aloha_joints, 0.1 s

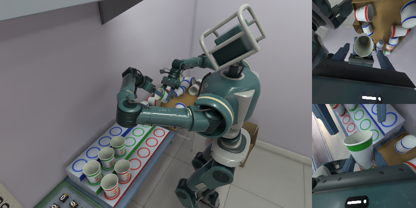R joints 73 42 -70 125 -93 64 13, 367 -4 1055, 8 64 -76, 93 -32 -18, 51. L joints 105 41 -100 99 -37 69 119, 396 45 1113, -34 -61 -71, 92 -39 -11, 82. Torso joints 429. Base. Camera -64 815 1703, 41 -69 -60, -86 -51 -1
[1.839, 0.707, -1.747, 1.736, -0.651, 1.204, 2.070, 0.74, 1.276, 0.731, -1.217, 2.190, -1.630, 1.114, 0.234, 0.47, 0.429, 0.000, 0.000, 0.000]

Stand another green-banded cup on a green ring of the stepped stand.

[1.811, 0.711, -1.754, 1.783, -0.667, 1.135, 2.077, 0.74, 1.276, 0.732, -1.217, 2.189, -1.630, 1.114, 0.233, 0.45, 0.430, 0.000, 0.000, 0.000]
